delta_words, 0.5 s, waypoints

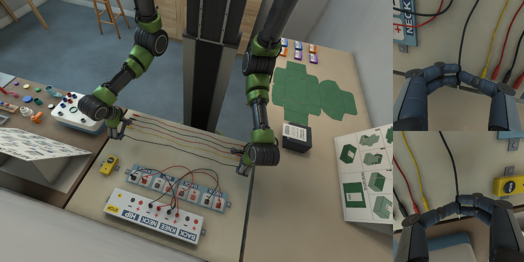R -309 760 431, 3 98 -19, -30 -17 -94, 0, tips 0 -9 126, 12 8 130, -12 9 130. L 239 761 281, -14 98 -13, 22 16 96, 0, tips 0 9 126, 12 -8 130, -12 -9 130. Base. Camera 810, 5 85 52, 100 -6 0

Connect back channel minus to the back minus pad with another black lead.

R right 27 up 36 near 64 tipnear 21 cw 2 tipright 7 close 1t500517487i500484489m500483489 L left 33 up 32 near 32 tipnear 12 ccw 6 tipleft 17t500486490i500514491m500515492 B500500500
